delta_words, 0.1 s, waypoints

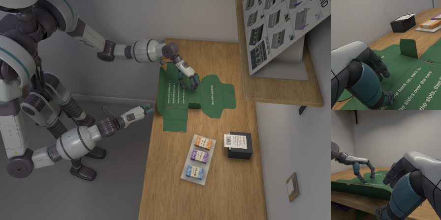R -112 1270 923, 35 64 68, 88 -48 0, 58, tips 21 19 154, 30 97 155, 6 98 155. L 142 1330 1133, 11 95 -31, -82 26 51, 35, tips 20 -31 153, 30 -86 155, 6 -87 154. Base. Camera 2220, 0 81 59, 100 0 0

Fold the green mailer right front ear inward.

R left 2 down 3 away 1 tipaway 1 cw 1 tipleft 1 close 4t500502500i500497500m499496500 L left 3 down 14 tipaway 0 open 23t500523501i500500500m500501500 B500500500
